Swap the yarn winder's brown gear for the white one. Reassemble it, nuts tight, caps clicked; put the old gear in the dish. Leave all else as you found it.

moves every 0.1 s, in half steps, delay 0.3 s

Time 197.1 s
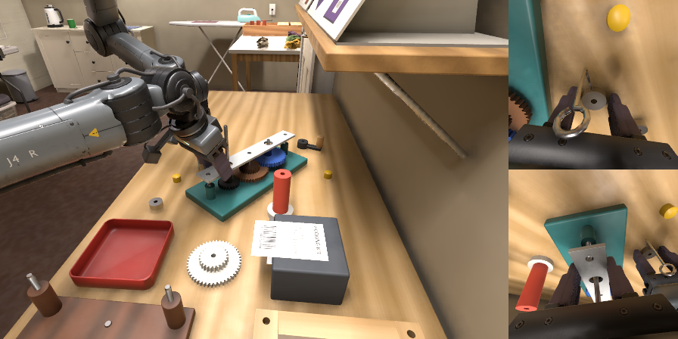C533 R478582378528591531427500568042e402540294 L467601413512598512429500570049e395526465

R500424502 L522428498504528496500
R504436498 L546416494504550494500e494508480
R510458488500508498500 L568420487506560492500e500520460
R516480478500514500500 L584430487506560488500e514530444
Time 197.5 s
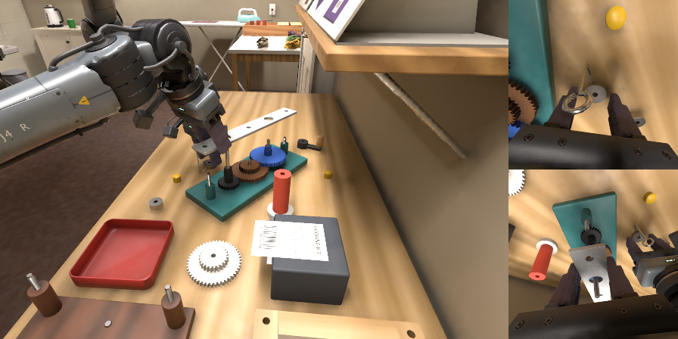C533 R478565378528591531426500568042e400540301 L467596413513598512431500572049e393526465

R526494456500522500500 L600440487506558482500e521534436
R528502440502528500500 L602452487506558480500e527532434
R529508428500528498500 L602468485502556476500
R525512422500528498500 L594488487500552472500
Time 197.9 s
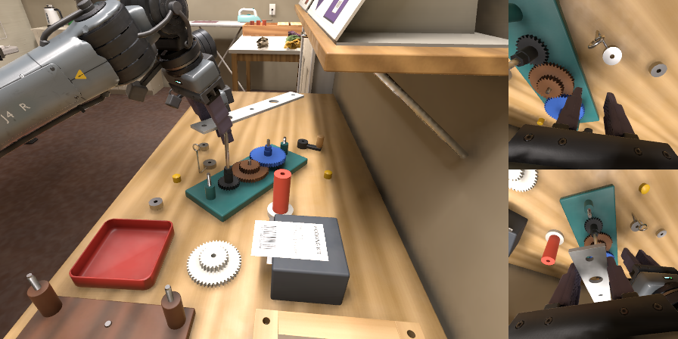C533 R480555375530591529430500572042e402540304 L481578411524597508467501594036e393530456

R519514418500528500500 L564514491500544476500
R515516414500528500500 L534532496498532482500
R509516410500530498500 L512526498498516490500
R505516404500530498500
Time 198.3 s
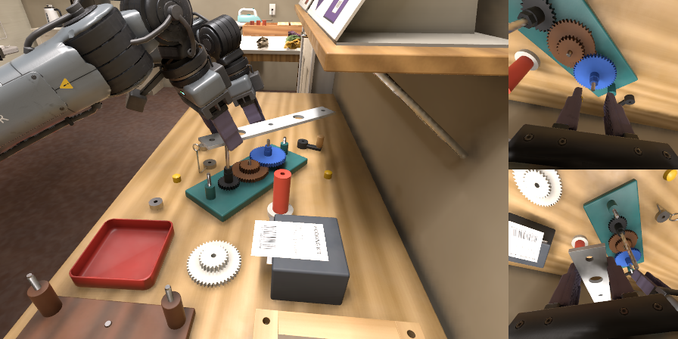C533 R486556362535591523445500584042e400540296 L501571408540592498504501600036e399536443

R499516400500528500500
R491516400500528498500 L498502502
R485518396500530498500
R479518390500530498500
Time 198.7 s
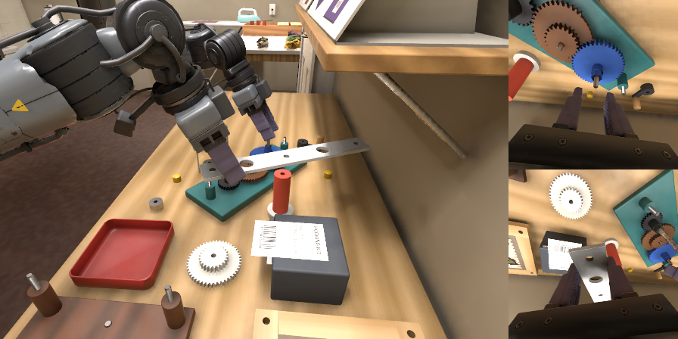C533 R489561340539591513468500595042e393538288 L508575407548587488523500597036e400535449

R471522394500528498500
R469522396500528498500
R471526416500524500500
R476528444498518500500
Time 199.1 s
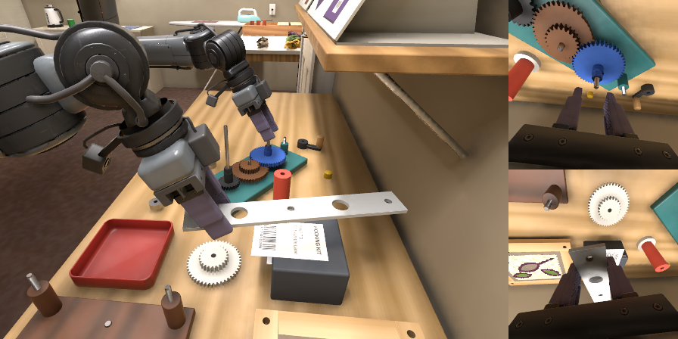C533 R486564319541591506487500599042e378534288 L508576407548587488523500597036e400535449

R488516468498510498500
R496504488
hold
hold
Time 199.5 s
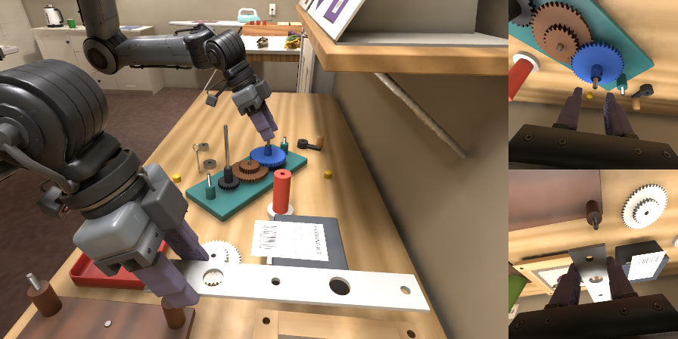C533 R480570300541591498507499600042e366530300 L508576408548587488523500597036e400535450

hold
R500500502
hold
L500500500
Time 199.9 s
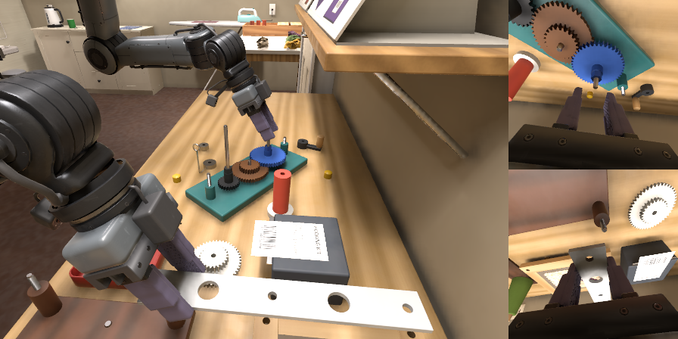C533 R479571297542591496509500600042e365530301 L508576407548587488523500597036e400535450

hold
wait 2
L500522500
L502546500500500498500
L500554502
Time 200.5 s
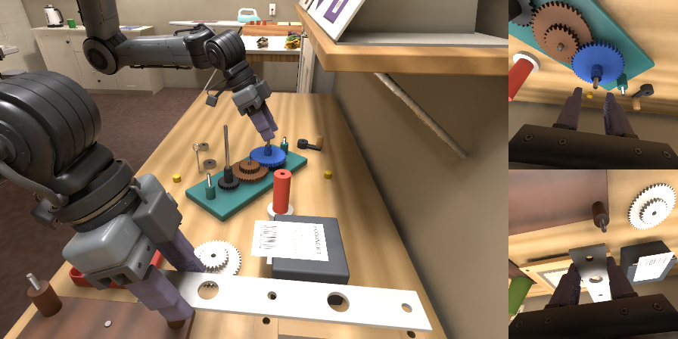C533 R478571297542591496509500600042e365530302 L508576407548587488523500597036e400535450

L500550502500500500464
L500530500
hold
L500500500
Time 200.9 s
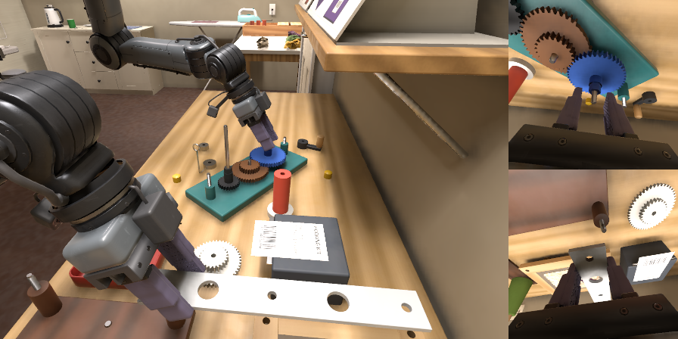C533 R479571297542591496509500600042e365530302 L508584408549587489523500597036e402532456

hold
hold
L500498500
L500488500
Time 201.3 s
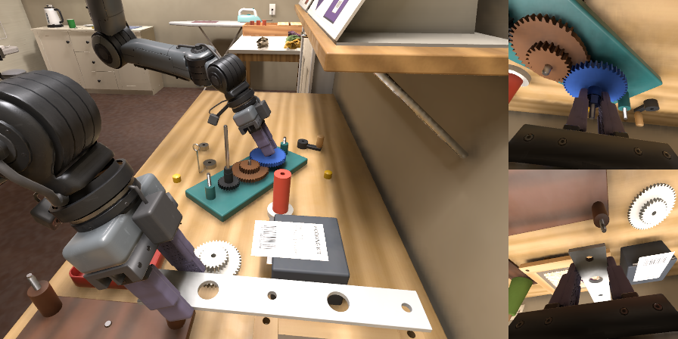C533 R478571297542591496509500600042e365530302 L508588408549587488523500597020e402532457

L500472500
L500454500
L500442500
L500444500
L498452502
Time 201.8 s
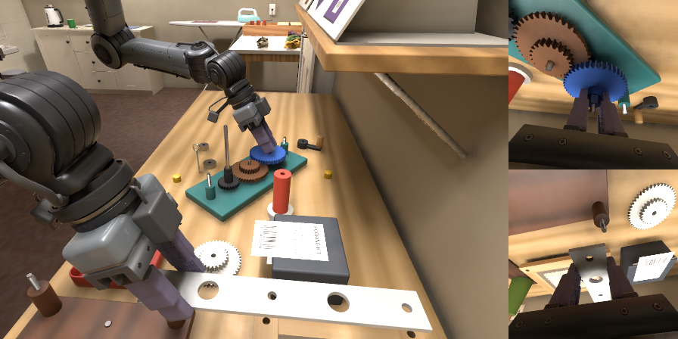C533 R479571297542591496509500600042e365530302 L508586408549587488523500597019e402533456

L490456518500496500500
L478462538500492500500
L461482568500488500500
L447504590500484500500
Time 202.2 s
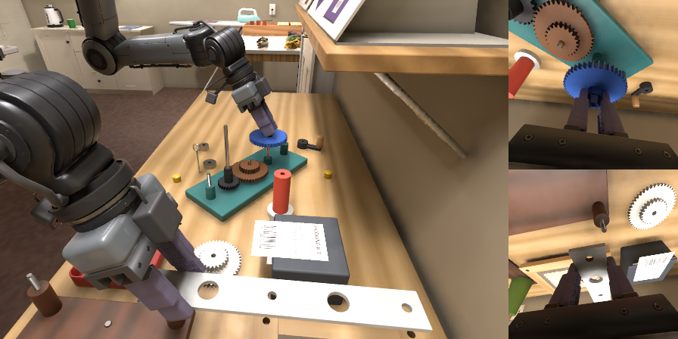C533 R479571297542591496509500600042e365530302 L508573408549587488523500597019e399535447

L439528595500480500500
L443546588500476500500
L451568574500474500500
L458586556502476500500
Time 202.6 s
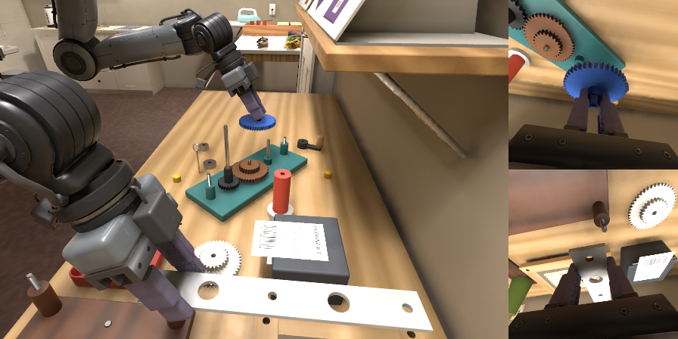C533 R478571297542591496509500600042e365530302 L499569422550586492515500599019e387534434

L470590536502482500500
L484582518502486498500
L496558506
L500536500500498500517
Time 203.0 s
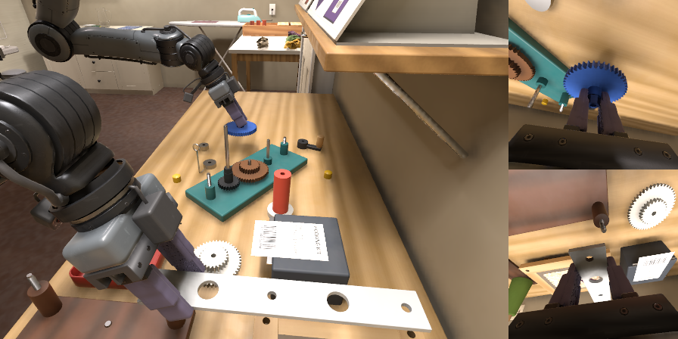C533 R478571297542591496509500600042e365530302 L488583438550587501496501600019e372524444

L502516498
hold
L500502498
hold
